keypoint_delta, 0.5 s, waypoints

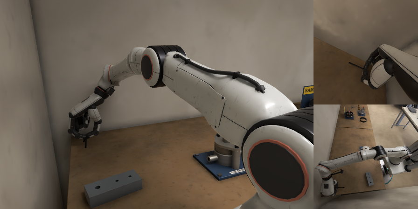R -308 367 836, 2 100 -7, -97 0 -23, 0, tips 25 55 154, 27 74 157, 10 64 89, -14 61 79, -31 59 72. Base. Camera 399, -1 26 97, 100 3 0

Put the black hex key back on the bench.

R505512501504499501495499499t500506498i501493496m500500500r500500500l501500500 B500500500
